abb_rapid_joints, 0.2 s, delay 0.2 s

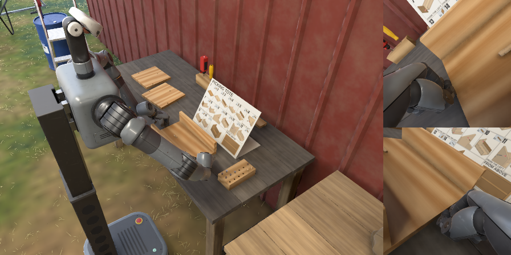R joints 36 37 -88 60 -35 3 118, 506 -88 774, -12 22 -97, 87 49 1, 0, tips 35 63 103, 25 43 64, 6 40 64, -13 37 60. L joints 38 60 -105 82 -19 -34 129, 473 311 783, 1 5 -100, -99 -11 -2, 0, tips 37 -66 99, 25 -45 63, 6 -40 65, -13 -37 59. Torso joints 838. Base. Camera -115 -1048 2048, 38 65 -66, 86 -51 -1
T_ROB_R: MoveAbsJ [35.8,36.9,-88.0,59.9,-34.9,3.0,118.2], vmax, fine, tool0;
T_ROB_R: g_MoveTo 0.0;
T_ROB_R: Set_thumb [35.5,62.9,103.2];
T_ROB_R: Set_index [24.8,42.8,64.0];
T_ROB_R: Set_middle [5.6,40.1,64.4];
T_ROB_R: Set_ring [-13.0,37.3,59.7];
T_ROB_L: MoveAbsJ [38.3,59.8,-104.6,82.4,-18.9,-34.4,129.0], vmax, fine, tool0;
T_ROB_L: g_MoveTo 0.0;
T_ROB_L: Set_thumb [36.5,-65.7,99.1];
T_ROB_L: Set_index [25.0,-44.8,63.3];
T_ROB_L: Set_middle [5.6,-40.5,64.6];
T_ROB_L: Set_ring [-13.0,-37.3,59.4];
Set_torso [838.0];
Set_base [0.0,0.0,0.0];

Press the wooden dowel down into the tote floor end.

T_ROB_R: MoveAbsJ [37.5,35.7,-90.6,59.9,-34.6,2.4,119.7], vmax, fine, tool0;
T_ROB_R: Set_thumb [39.7,71.9,96.1];
T_ROB_R: Set_index [24.9,42.8,64.0];
T_ROB_R: Set_middle [5.6,40.1,64.3];
T_ROB_R: Set_ring [-12.7,36.7,60.0];
T_ROB_L: MoveAbsJ [38.8,58.4,-105.4,82.1,-17.8,-34.6,127.7], vmax, fine, tool0;
T_ROB_L: Set_thumb [39.6,-66.3,100.6];
T_ROB_L: Set_index [25.0,-43.3,64.4];
T_ROB_L: Set_middle [5.6,-40.5,64.5];
T_ROB_L: Set_ring [-13.3,-37.3,60.2];
Set_base [0.0,0.0,0.1];
